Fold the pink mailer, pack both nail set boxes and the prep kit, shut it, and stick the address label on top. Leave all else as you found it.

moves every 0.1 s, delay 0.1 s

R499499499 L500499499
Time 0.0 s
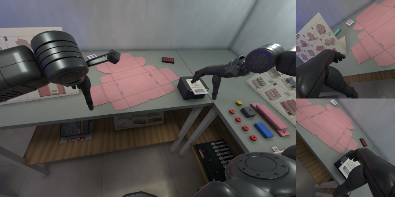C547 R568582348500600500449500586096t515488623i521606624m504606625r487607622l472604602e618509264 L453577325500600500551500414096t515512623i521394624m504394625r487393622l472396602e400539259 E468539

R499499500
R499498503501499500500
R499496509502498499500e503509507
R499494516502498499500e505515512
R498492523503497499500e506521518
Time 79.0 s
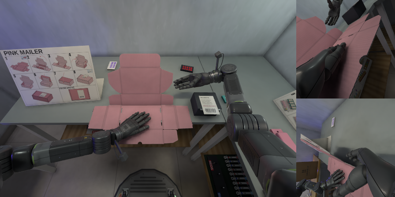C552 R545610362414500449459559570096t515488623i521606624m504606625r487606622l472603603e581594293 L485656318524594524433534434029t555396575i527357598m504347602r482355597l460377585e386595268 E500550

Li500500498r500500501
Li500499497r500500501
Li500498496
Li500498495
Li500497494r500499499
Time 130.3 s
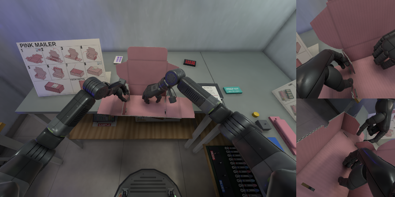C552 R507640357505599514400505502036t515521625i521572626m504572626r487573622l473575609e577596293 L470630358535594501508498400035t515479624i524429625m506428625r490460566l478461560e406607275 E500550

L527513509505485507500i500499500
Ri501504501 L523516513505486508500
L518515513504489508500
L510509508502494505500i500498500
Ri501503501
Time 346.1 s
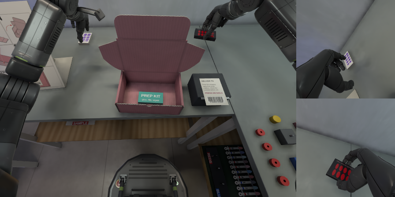C560 R564578381475597506524500597051t515512624i524578625m506578625r490543556l478542551e607554287 L427582383466594502496501400053t515484624i521398626m504433625r488432622l472430609e406569296 E500550

Lt500496500m500505500r500505500l501505500
Lt500496500m500505500r500505500l500505500
Lt500496500m500505500r500505500l500505500
Lt500495500m500505500r500505500l500505500
Lt500495500m500505500r500505500l500505500
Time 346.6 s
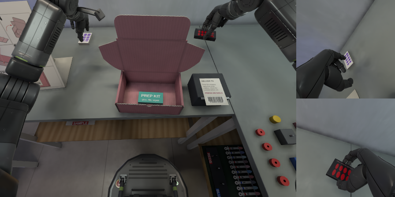C560 R564578381475597506524500597051t515512624i524578625m506578625r490543556l478542551e607554287 L427582383466594502496501400043t515478624i521398626m504441625r488440622l472438609e406569296 E500550

Lt500495500m500505500r500505500l500505500
Lt500495500m500505500r500505500l500505500
Lt500495500r500505500l500505500
Lt500495500
Lt500496500
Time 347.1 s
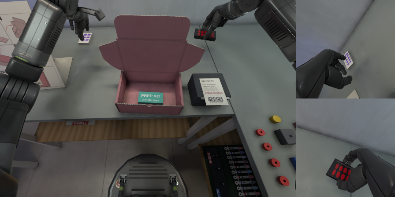C560 R564578381475597506524500597051t515512624i524578625m506578625r490543556l478542551e607554287 L427582383466594502496501400032t515470625i521398626m504449625r488447622l472446609e406569296 E500550

Lt500495500
Lt500495500
Lt500495500
Lt500495500
Lt500495500
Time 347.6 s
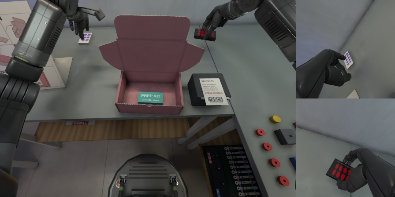C560 R564578381475597506524500597051t515512624i524578625m506578625r490543556l478542551e607554287 L427582383466594502496501400024t515463625i521398626m504449625r488449622l472448609e406569296 E500550

Lt500495500
Lt500496498i500501500m500501499r500480500l500483500
Lt500498500i500499500m499500500r499488500l500486501
Li500501500r500504500l501503500
Lr500506500l501507499
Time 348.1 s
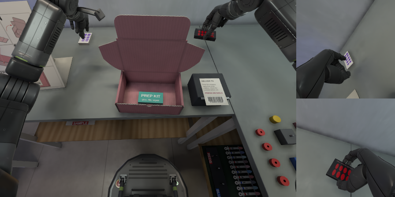C560 R564578381475597506524500597051t515512624i524578625m506578625r490543556l478542551e607554287 L427582383466594502496501400017t516457624i520401626m504449625r487436622l472436610e406569296 E500550

Lr500506499l501508499
Lr500505499l501504499
hold
Lt500500499i501492498m501501500r500496501l499496501
Lt500495498i501495499m501502499r500480500l500480500
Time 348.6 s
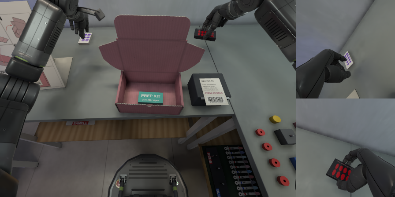C560 R564578381475597506524500597051t515512624i524578625m506578625r490543556l478542551e607554287 L427582383466594502496501400016t516457625i520405627m503449625r487448622l473446609e406569296 E500550

Lt500490496i500499500m501503498
Lt501488495i500504501m500504498
hold
Lt499503501i500497499m500501500
Lt498510504m500498501r500501500l500501500
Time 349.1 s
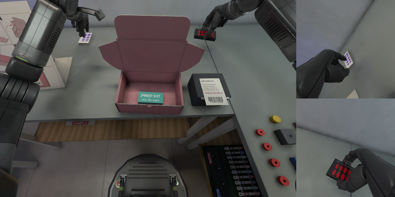C560 R564578381475597506524500597051t515512624i524578625m506578625r490543556l478542551e607554287 L427582383466594502496501400005t517447620i521403627m504451624r487428622l473427609e406569296 E500550

Rt500514499 Lt498509504i500500499r500505500l500505500
hold
Li500503499r500505500l500505500
Li500503499r500505500l500505500
Li500504500r500505500l500505500
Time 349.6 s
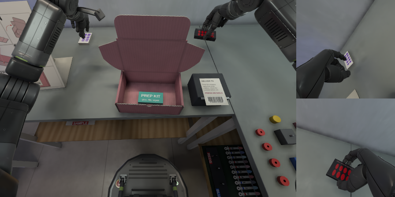C560 R564578381475597506524500597051t515512624i524578625m506578625r490543556l478542551e607554287 L427582383466594502496501400014t516455624i521403626m504450625r487433622l472431609e406569296 E500550

Lt499503500i500506500r500505500l500505500
Li500506500r500505500l500505500
Li500505500r500505500l500505500
Li500506500r500506500l500505500
Li500506500r500506500l500505500
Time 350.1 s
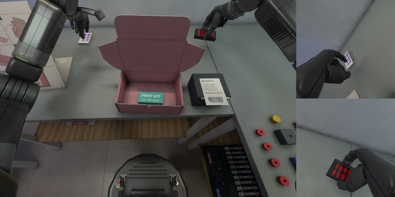C560 R564578381475597506524500597051t515512624i524578625m506578625r490543556l478542551e607554287 L427582383466594502496501400013t516458624i521411625m504450625r487441622l472439609e406569296 E500550

Li500505500r500506500l500505500
Li500505500l500505500
Li500505500
Li500505500
Li500505500
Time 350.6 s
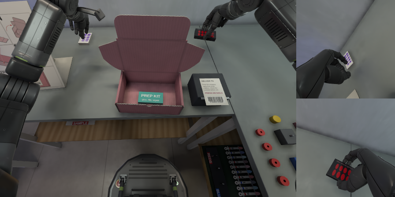C560 R564578381475597506524500597051t515512624i524578625m506578625r490543556l478542551e607554287 L427582383466594502496501400009t516458624i521420625m504450625r487448622l472447609e406569296 E500550

Li500505500
Li500505500
Li500505500
Li500505500
Li500505500
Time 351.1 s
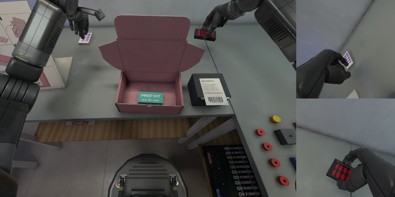C560 R564578381475597506524500597051t515512624i524578625m506578625r490543556l478542551e607554287 L427582383466594502496501400005t515458624i521427625m504450625r487449622l472447609e406569296 E500550

R500497499 L500497499i500505500
Re500505503 Li500505500e500504504
Re501509505 L500499499i500505500e499509506
R499501499t502514499e501510506 L499502499i500505500e499511507
Re500506504 Li500505500e500506505
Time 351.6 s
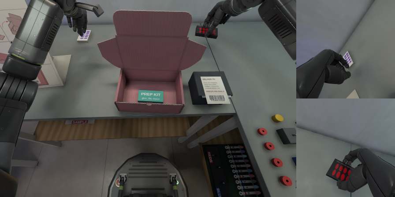C561 R564575380475597506524500597051t515512624i524578625m506578625r490543556l478542551e607553286 L428579381466594502496501400001t515458624i521435625m504450625r487449622l472448609e406568296 E500550

Li500505500
R500497498 Li500505500
Li500505500
Li500505500
Li500505500
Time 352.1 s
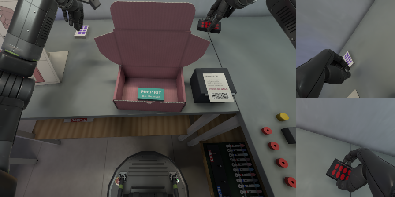C562 R564572378475597507524499597051t516512625i524578625m506578625r490543556l478542551e608551285 L427576379466594502496501400000t515458624i521443626m504450625r487449622l472448609e405566295 E500550

L498501503t500505500i500499500m500493500r500494500l500494500
L493504514t500510500i500492500m500488500r501492499l500490500
L488507524501500500500t500515500i500486500m500487500r501487500l500486500
L486509528502499500500t500517500i500483500m500485500r500486500l500484500
L486509528t500518500i500482500m500484500r500484501l501481500
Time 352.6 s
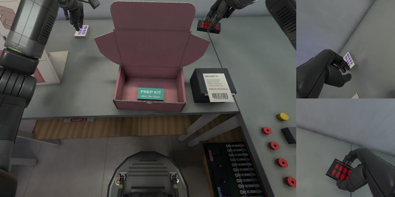C562 R564572378475597506524500597051t516512625i524578625m506578625r490543556l478542551e608551285 L425578385466594502496501400014t515467624i521439626m504439625r488440621l472438609e408565297 E500550

L486509528502500500500t500518500i500482500m500482500r500482500l500480500
L486510528t500519500i500482500m500480500r500479500l500481499
L487513527t500519500i500483500m500480500r500479500l500484497
L488515526t500518500i500483500m500481500r500480500l500486495
L489516523t500517498i500487499m500482499r500485499l501491495
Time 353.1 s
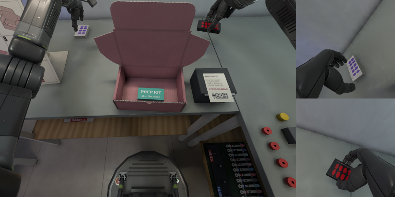C562 R564572378475597506524500597051t516512625i524578625m506578625r490543556l478542551e608551285 L418585401466594503497502400071t515496625i521410626m504411625r488410622l472407608e416559301 E500550

L491517519t500514496i500487496m500485498r500485497l501492495
L494511511502500501500
L498503503
Rt500514498
hold
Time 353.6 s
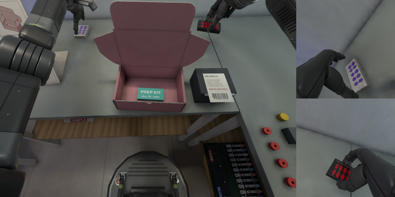C562 R564573378475597506524500597051t516512625i524578625m506578625r490543556l478542551e608551285 L414591410466594504497503400096t515516621i521395624m504390624r488390619l474399604e426552305 E500550

hold
hold
L500508498
L500517498
L500518498
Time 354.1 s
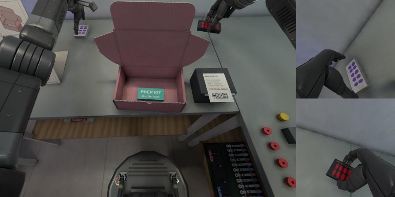C562 R564572378475597506524500597051t515512624i524578625m506578625r490543556l478542551e608551285 L414593410465594504497504400096t515516621i521395624m504390624r488389619l474399604e426552305 E500550

L499512498
L499505497
hold
L500499497
hold
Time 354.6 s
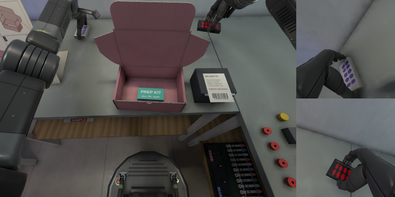C562 R564572378475597506524500597051t515512624i524578625m506578625r490543556l478542551e608551285 L414599410466594504497504400096t515516621i521395624m504390624r488389619l474399604e427554305 E500550

hold
hold
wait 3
L500498497t500495502i500506501m500506502r500504502l499505503
L500497497
Lt500496502r500504502l499505502
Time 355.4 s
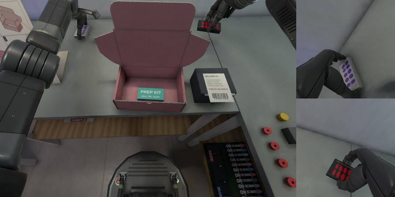C562 R564573378475597506524500597051t515512624i524578625m506578625r490543556l478542551e608551285 L414599410466594504497504400096t515514622i520400626m504393625r488391620l473402605e427555305 E500550

L499498497t500497501m500505500r500504501l500504502
Lt500497501m500505500r500506500l500505502
Lt500501500i501492498m500505500l500505502
Lm500505500r500505500
Lm500505500r500505500l500505500
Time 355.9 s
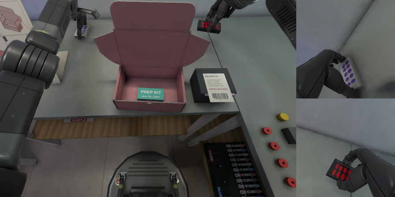C562 R564573378475597506524500597051t515512624i524578625m506578625r490543556l478542551e608551285 L414599410466594504497504400096t515512623i521401626m504400625r488399621l473410609e427555305 E500550

Lm500505500r500506500
Lm500505500r500505500l499503499
Lm500505500r500506500l499504500
Lm500505500r500506500l500506500
Lm500505500r500505500l500506500
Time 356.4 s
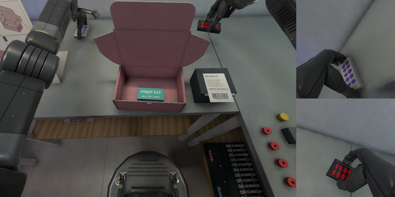C562 R564573378475597506524500597051t515512624i524578625m506578625r490543556l478542551e608551285 L414599410466594504497504400096t515513623i521396625m504408625r488408621l472417609e427555305 E500550

Lt500494502i500502501m500501500r500498500l500487498
Lt500488503i500505501
L500498497t500483504i499507502m500502500
L500497497t500487503m500505500
L500495497t500489502i500506501m500512499r500503500l500502501
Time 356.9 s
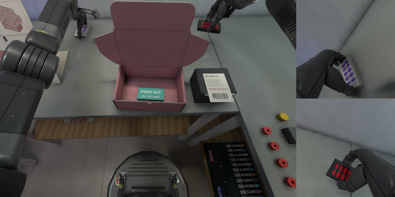C562 R564573378475597506524500597051t515512624i524578625m506578625r490543556l478542551e608551285 L414598410466594504497504400088t515506625i521402626m504405625r488407621l472406607e427555305 E500550

L500494497t499490502i500506501m500514499
L501492496
L501491496t499488502i500502500m501511499
L501490496
L501488496
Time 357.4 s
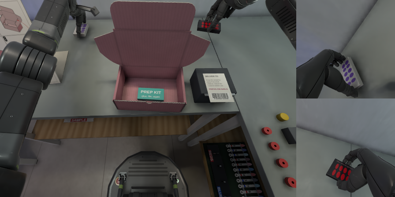C562 R564572378475597506524500597051t515512624i524578625m506578625r490543556l478542551e608551285 L414595409465594504497504400086t516508624i521405627m504407625r488410621l472408608e425555305 E500550

L501488496
L501488497
L500492497t498488502
hold
hold
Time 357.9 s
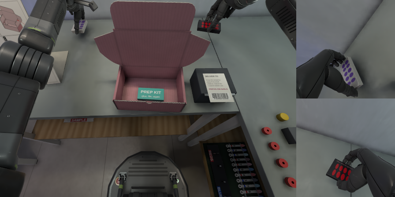C562 R564572378475597506524500597051t515512624i524578625m506578625r490543556l478542551e608551285 L414591409465594504497504400086t515507624i521405627m504407625r488410621l472408608e424555305 E500550

hold
hold
R502497494 L507487490
R505496490 L513477481
R506496488 L514475474500500499500
R505496488 L514480470499500499500e480510491
